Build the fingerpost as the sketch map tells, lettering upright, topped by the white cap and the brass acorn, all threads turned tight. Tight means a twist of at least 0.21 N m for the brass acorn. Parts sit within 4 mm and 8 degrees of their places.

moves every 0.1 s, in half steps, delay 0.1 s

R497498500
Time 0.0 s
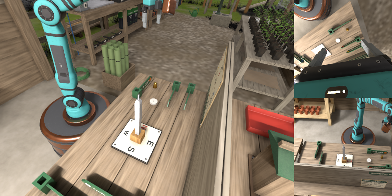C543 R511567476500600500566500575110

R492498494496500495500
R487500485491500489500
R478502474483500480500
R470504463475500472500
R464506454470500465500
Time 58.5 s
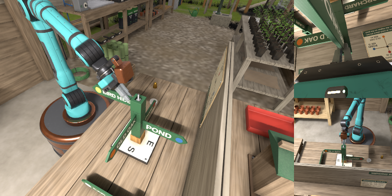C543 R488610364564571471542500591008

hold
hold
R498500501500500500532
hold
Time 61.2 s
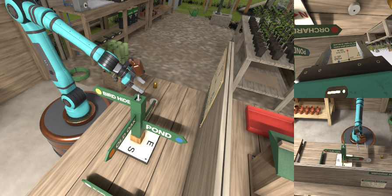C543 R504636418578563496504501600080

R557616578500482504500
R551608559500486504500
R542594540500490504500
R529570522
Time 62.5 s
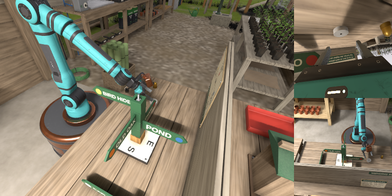C543 R517664433576564506491500600080

R530558503
R522558502
R512550501
R504532500
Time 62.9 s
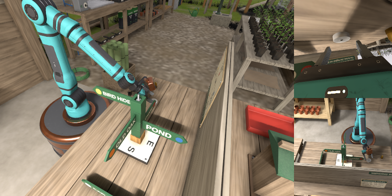C543 R522673434576565506491500600080

R500518500
R500508500
hold
hold
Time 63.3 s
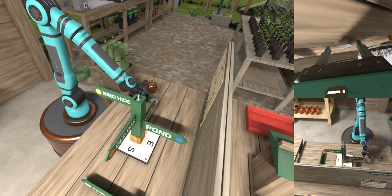C543 R523677434576565506492500600080

R498498500502500500460
R498496500502500500460
R498496500502500500460
R498496502500500498460
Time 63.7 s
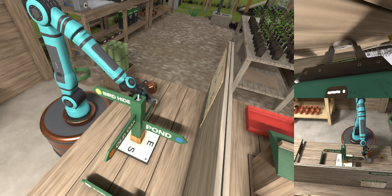C543 R523678434576565507492500600049

R498496502500500498490
R498498502500500498490
R498498500500500500490
hold
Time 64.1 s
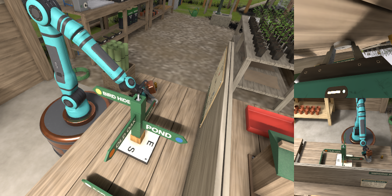C543 R523678434576564507491500600049

hold
hold
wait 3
R498476500
R496450498500500498500
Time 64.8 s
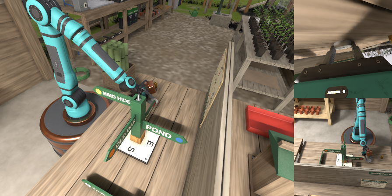C543 R523678434576564507492500600049

R490412495500502496500
R485382491501506492500
R476362480501510490500
R468354467499514486500
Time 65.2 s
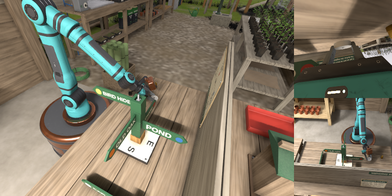C543 R522668433577563506492499600049

R463354452499516486500
R463358440499518488500
R464364425500518492500
R468370416500518496500
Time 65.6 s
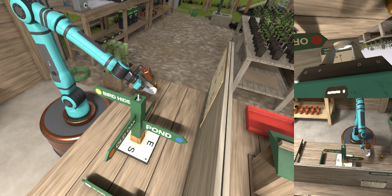C543 R517645427582558500500500600049

R470378405500520500500
R471382399500522502500
R469386396500524502500
R467390393500526504500
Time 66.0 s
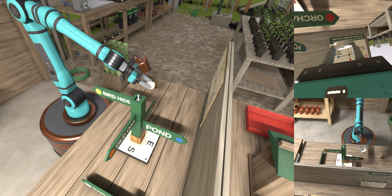C543 R512626413582557492510499599049

R463392390499530504500
R460394385499534504500
R457398382501538504500
R457402381501542504500
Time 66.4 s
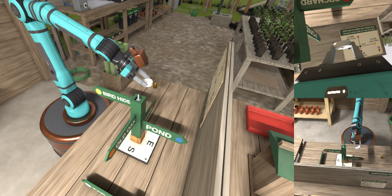C543 R507609395578559480525499597049

R461410374502544506500
R464422370503546507500
R472444377503542507500
R481470390503536505500
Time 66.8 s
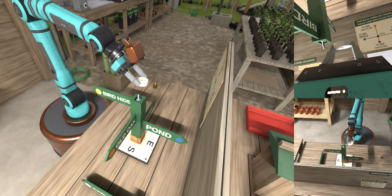C543 R501594376570561464546499589049

R490494420502526503500
R495510448499518503500
R499512474
R498506491
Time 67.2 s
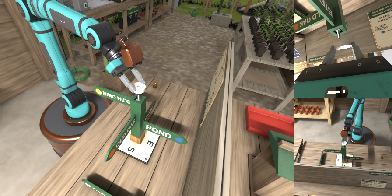C543 R498592361562564454560499580049

hold
hold
hold
R500504503503500500500
R500508503
